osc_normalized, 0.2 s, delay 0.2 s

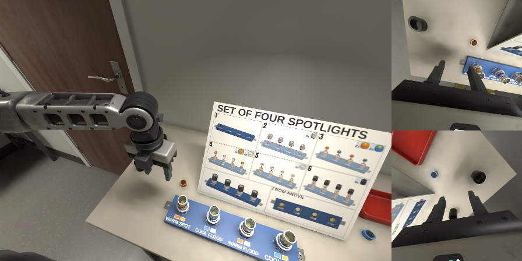R 290 -410 112, 0 0 -100, -68 -73 0, 54. L 332 192 122, 0 0 -100, -5 -100 0, 54. Base. Camera 120 23 508, 71 20 -67, 27 -96 0

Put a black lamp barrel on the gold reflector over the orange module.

[0.000, 0.000, 0.000, 0.000, 0.000, 0.000, 0.02, 0.117, 0.236, -0.067, 0.000, 0.000, 0.000, 0.01, 0.000, 0.000, 0.000]
